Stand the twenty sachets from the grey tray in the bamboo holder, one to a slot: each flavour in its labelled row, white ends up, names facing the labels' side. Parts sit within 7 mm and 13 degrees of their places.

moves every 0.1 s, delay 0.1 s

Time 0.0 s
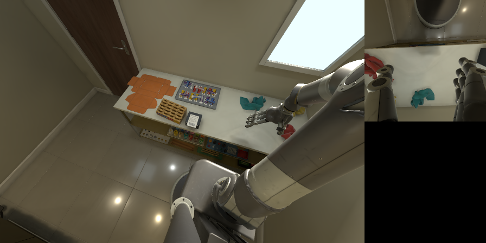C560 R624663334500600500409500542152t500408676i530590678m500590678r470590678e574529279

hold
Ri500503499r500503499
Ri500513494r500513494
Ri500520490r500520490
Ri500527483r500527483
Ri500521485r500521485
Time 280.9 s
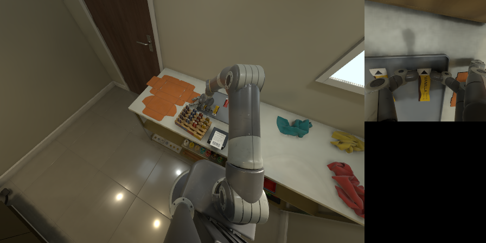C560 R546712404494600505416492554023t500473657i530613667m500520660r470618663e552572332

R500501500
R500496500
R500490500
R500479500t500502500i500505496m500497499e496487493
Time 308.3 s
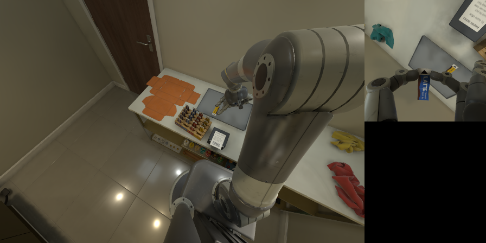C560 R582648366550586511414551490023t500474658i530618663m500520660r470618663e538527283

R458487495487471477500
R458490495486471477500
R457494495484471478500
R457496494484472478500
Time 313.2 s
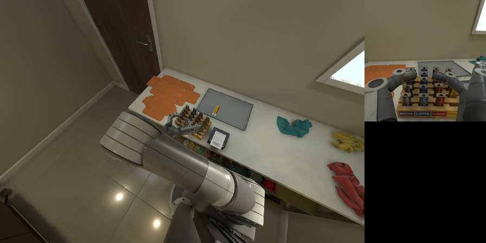C560 R505659353562504578578506438035t500469658i530620661m500528660r470622659e474561278

R518458514522525535500r500503497
R521469516528528535500
R525477518532529532500i500501499r500504496
R527486520534529528500
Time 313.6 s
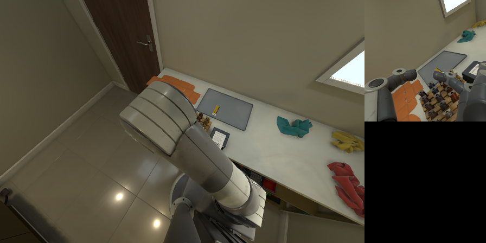C560 R514639359583519552530564429035t500469658i530625657m500528660r470622660e493543282

R529493520536529525500
R529498519538529522500r500504496
R528502519539529520500
R528507518541529518500r500503497
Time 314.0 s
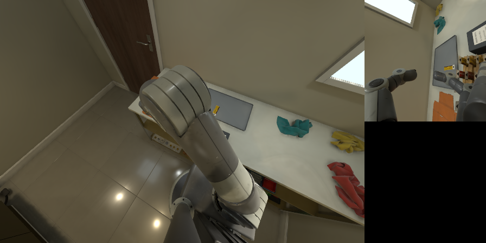C560 R527637367592530526476594477035t500469658i530625657m500528660r470622659e499545291

R527510518541529516500
R526512517541530515500
R525514515541530514500
R524516514542530512500
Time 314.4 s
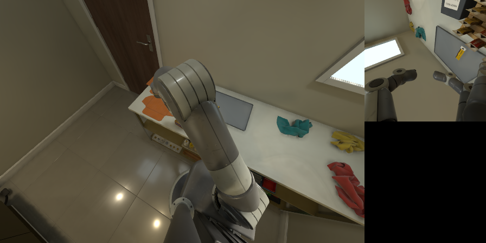C560 R538641373591540507461582542035t500469658i530625657m500528660r470621660e503548299

R523518514541531511500r500503497
R521520513540531511500
R520521511539532511500
R518521510538532510500r500503497
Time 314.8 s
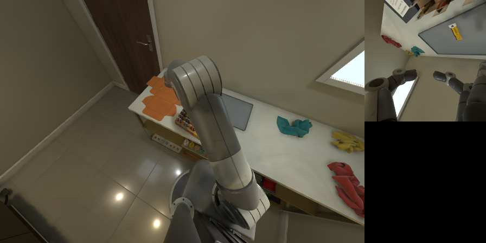C560 R549651380583556494492523597035t500469658i530625657m500528660r470620661e510552308

R517523510537533510500
R516525509536535512500
R517526508535537513500r500503497
R517527507533538514500e526496507
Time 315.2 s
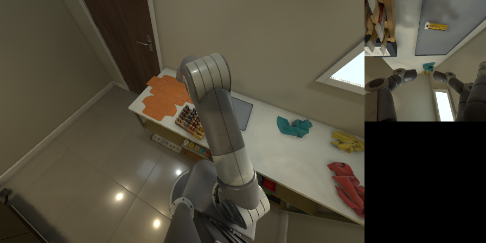C560 R555661383570570490537476590035t500469658i530625657m500528660r470619662e516553312

R515529507531540515500r500503497e528495506
R514530507529542517500r500503497
R514532506526543519500r500503497
R514535506521544520500
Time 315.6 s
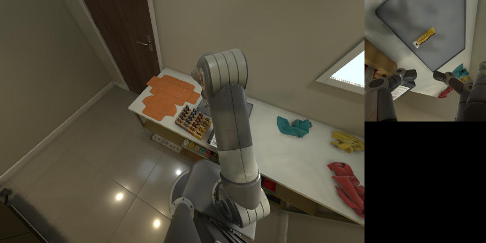C560 R562676387543590491589460523035t500469658i530625657m500528660r470616664e530552316

R514539506517544522500r500505496
R514542506512536520500r500506495
R512543505506525515500
R507538503503514509500r500505496
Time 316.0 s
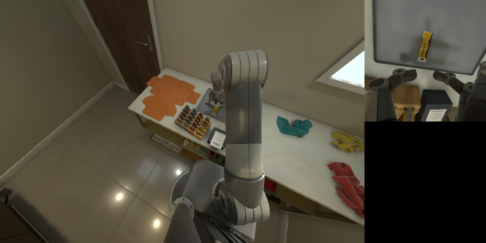C560 R567692390514599496592485464035t500469658i530625657m500528660r470618663e543556321

R504530502501505504500r500505496
R501518500r500505496
R500507500r500503497
hold
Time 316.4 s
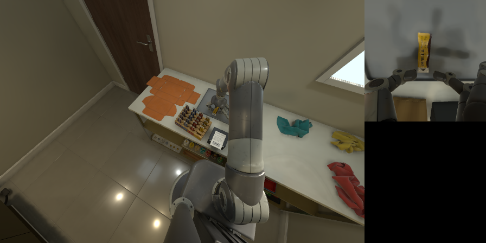C560 R569705391505600496588494452035t500469658i530625657m500528660r470622659e549564327

hold
Rr500501499
hold
hold
R500507500500501500500
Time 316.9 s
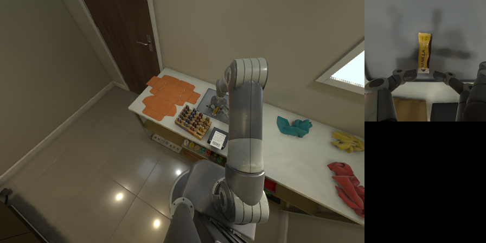C560 R569705391505600497588494452035t500469658i530625657m500528660r470624657e549564327

R500514500
R500517500500501500500
R500514500
R500508500
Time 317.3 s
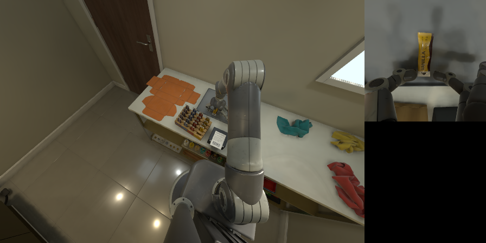C560 R569711391505600496587494451035t500469658i530625657m500528660r470624657e549568330

hold
hold
Rt500504501m500495500
hold
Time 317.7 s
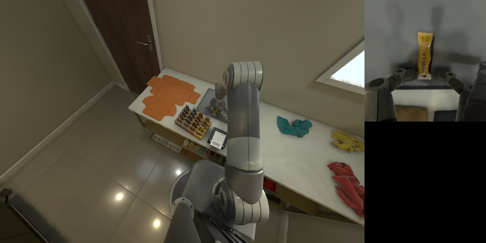C560 R569712391505600497587494451035t500470657i530625657m500528660r470624657e549569330

R501501499t500504501m500495500
Rt500504500m500495500
Rm500495500
Rt500504500m500495500
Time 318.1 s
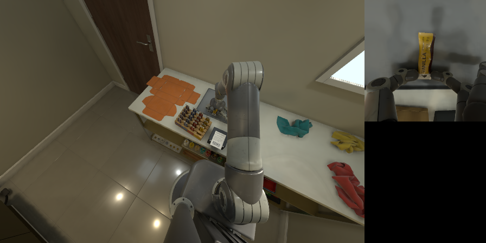C560 R569712391505600497587494451025t500473658i530625657m500521660r470624657e549568330

Rt500499499m500499499
Rt500500499i500496503m500498498r500496503
Ri500494505r500493506
Ri500493506r500493506
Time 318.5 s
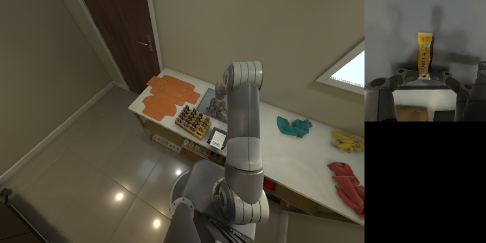C560 R569712391505600497587494451023t500473657i530622659m500520660r470622659e549568330

Ri500493505r500494505
hold
Ri500496503r500497502
R500498499
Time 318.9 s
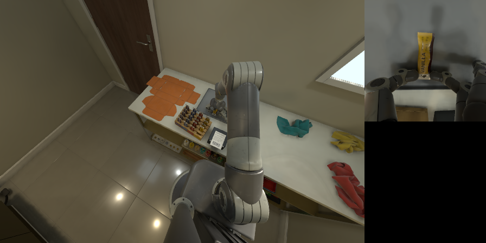C560 R569712391505600497587494451023t500473657i530614665m500520659r470615664e549569330

R500492499
R500482500m500499500r500499501
R500471500t500502500m500498500
R500458500
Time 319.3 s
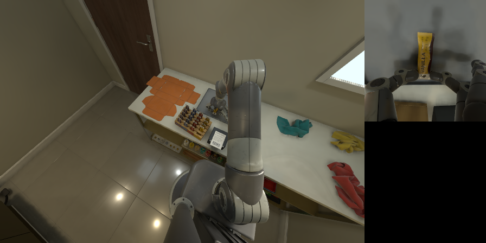C560 R569704391505600497587494451023t500473657i530613666m500520660r470614666e549563327

R499446499500500500500e500468477
R497438496500497498500
R495435493501492494500m500497499
R490437490499485488500
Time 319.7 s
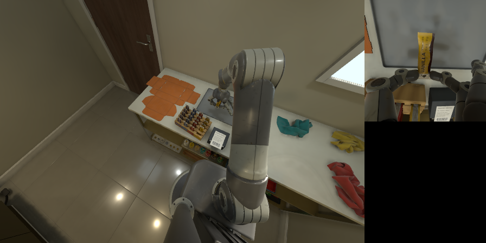C560 R568682390508600498589492454023t500474658i530613666m500520660r470613666e547552318

R487443486495478480500
R483452481492474475500
R479460475490473473500
R477468471489473473500
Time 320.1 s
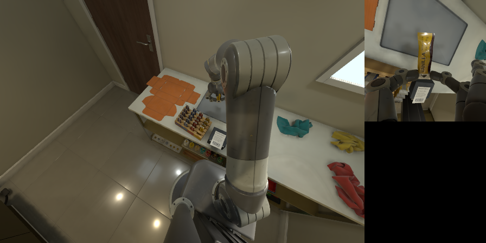C560 R561656381542591499590458493023t500474658i530613666m500520660r470613666e530537299

R475477468489473473500
R474486467488474473500
R474492466488474473500
R476497467488474473500
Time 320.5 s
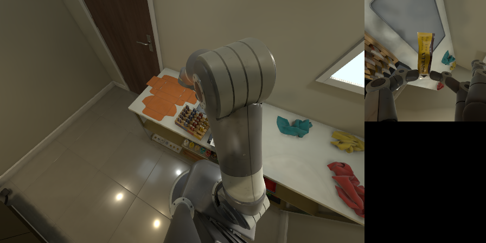C560 R551648367572568510562430535023t500474658i530613666m500520660r470613666e515534288

R477501468488474472500
R478506470488474472500
R479509471488474472500
R482511472488475473500
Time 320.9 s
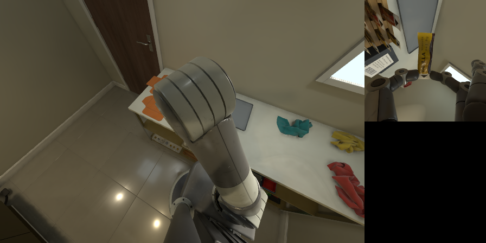C560 R541649354586539533510424564023t500474658i530613666m500520660r470613666e499539281

R484513474489475473500
R486516476489474473500
R487518477488475473500
R489521478488475473500e459538487
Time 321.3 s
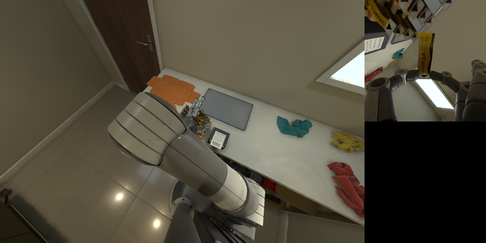C560 R534655344578512562454444569023t500474658i530613666m500520660r470613666e480551273

R491524480488475474500e464541495
R493530484487478477500e471543506
R495536489488483482500e475546508
R500535497492490488500
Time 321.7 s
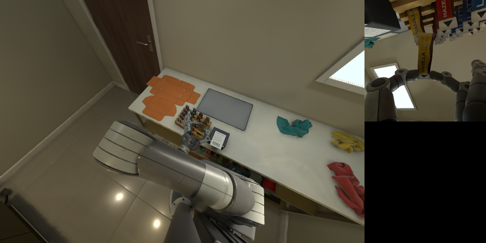C560 R530668337555503583419479554023t500474658i530613666m500520660r470613666e466571274

R505528505496496495500
R506517507498500499500
R503507504
hold
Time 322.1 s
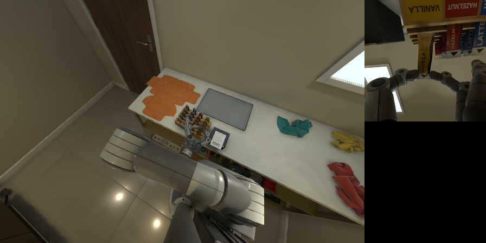C560 R532676339552503585416485552023t500474658i530613666m500520660r470613666e462581276

hold
hold
hold
R501503501501500501500
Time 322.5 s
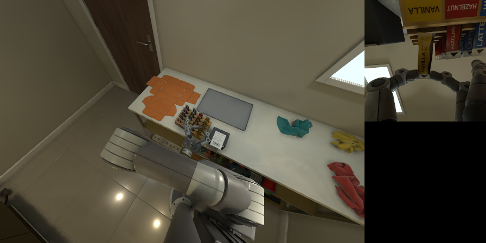C560 R532676339553503585416485552023t500474658i530613666m500520660r470613666e462581277

R503507501
R505508499501501500500
R505507496500501499500
R501507498497500497500
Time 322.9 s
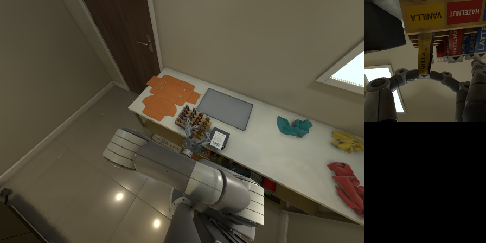C560 R533679339553502585417484553023t500474658i530614666m500520660r470613666e461585278

R496509503494499495500
R492514505491500493500
R491515505490500493500
R494514503493500496500
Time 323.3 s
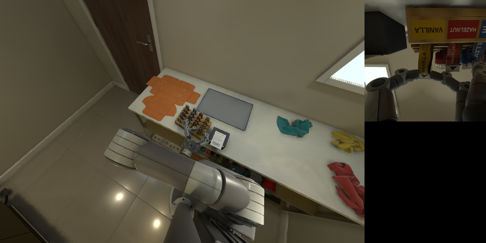C560 R531685340553507584416497554023t500474658i530613666m500520660r470613666e461587279

R497512501495500500500
R499507500
hold
hold
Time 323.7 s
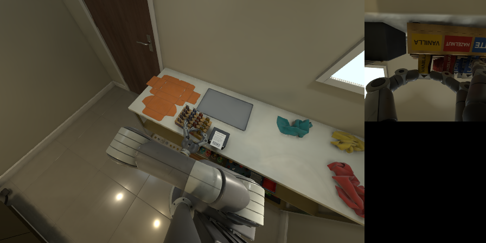C560 R530688340554510584416499554023t500474658i530613666m500520661r470613666e461587280

Rt500501500
R499500498t500501500m500499499
R497499495t500499500m500501500
R494495492t500498500m500502500
R488485487t500496500m500503500
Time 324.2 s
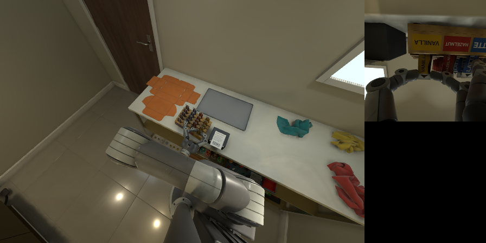C560 R529688339553511584416499554024t500473658i530613666m500521661r470613666e461587280

R480475485t500494500i500501499m500507500r500501499
R466468490t500496500i500506495m500508500r500506495e513458482
R454465496i500509493r500509493e519456489
R451472500i500508493m500503499r500509493e515467490
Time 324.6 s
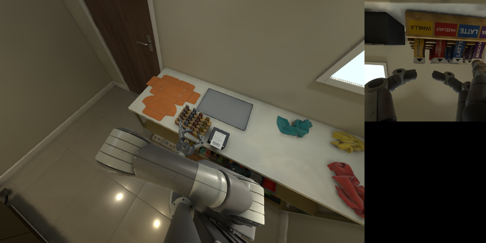C560 R516676334553511584416499554036t500468658i530617663m500528661r470616664e467568272

R455481500i500506496r500506495e509482493
R463488498e506492499
R475492498i500502498e502497499
R487496499r500501499e499500498
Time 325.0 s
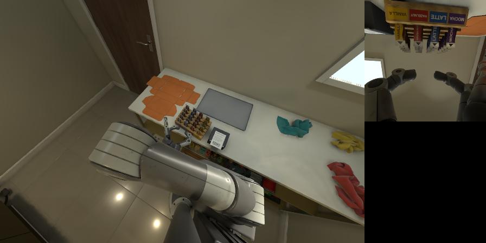C560 R498668334554511584416499554039t500468658i530624657m500530660r470624658e470562270

hold
hold
hold
hold
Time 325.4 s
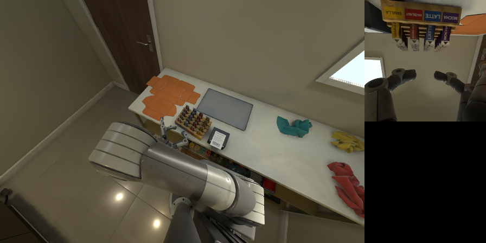C560 R496668334554511584416499554039t500468658i530624657m500530660r470624657e470562270

hold
hold
hold
hold
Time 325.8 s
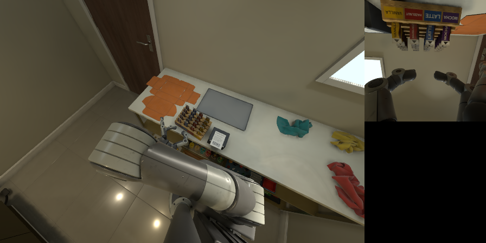C560 R496668334553511584416499554039t500468658i530624657m500530660r470624657e470562270

hold
hold
hold
hold
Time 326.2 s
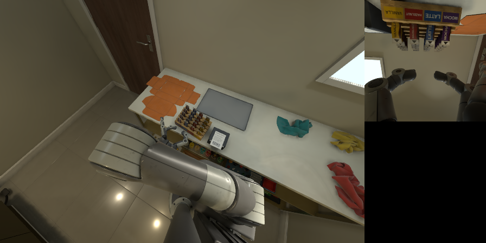C560 R496668334553511584416499554039t500468658i530624657m500530660r470624657e470562270

done
